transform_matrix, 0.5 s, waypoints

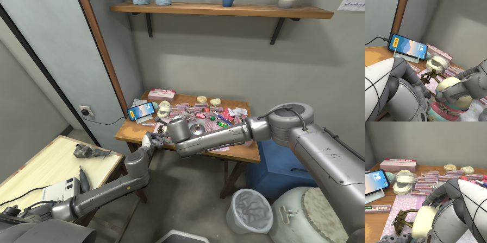R 602 181 73, 13 49 -86, 96 -26 0, 63, tips 12 12 133, 26 90 135, 7 93 135, -12 87 131. L 575 208 32, 66 -54 -52, -66 -75 -4, 0, tips 22 -48 87, 17 -63 137, 7 -47 81, -10 -44 71. Camera 133 17 627, 69 14 -71, 19 -98 0
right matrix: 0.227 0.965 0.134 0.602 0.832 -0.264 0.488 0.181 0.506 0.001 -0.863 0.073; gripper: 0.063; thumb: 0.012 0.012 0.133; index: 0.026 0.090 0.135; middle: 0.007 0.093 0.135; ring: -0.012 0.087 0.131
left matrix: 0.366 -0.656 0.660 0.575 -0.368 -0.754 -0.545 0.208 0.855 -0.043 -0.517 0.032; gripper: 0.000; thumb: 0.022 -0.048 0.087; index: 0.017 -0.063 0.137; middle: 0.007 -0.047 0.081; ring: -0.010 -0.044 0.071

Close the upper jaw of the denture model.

right matrix: 0.228 0.964 0.134 0.601 0.836 -0.264 0.482 0.179 0.500 0.003 -0.866 0.074; gripper: 0.066; thumb: 0.012 0.011 0.133; index: 0.026 0.091 0.135; middle: 0.007 0.095 0.136; ring: -0.012 0.088 0.131
left matrix: 0.367 -0.656 0.660 0.566 -0.368 -0.754 -0.545 0.217 0.855 -0.043 -0.517 0.043; thumb: 0.023 -0.048 0.087; index: 0.018 -0.053 0.135; middle: 0.007 -0.047 0.080; ring: -0.010 -0.043 0.072
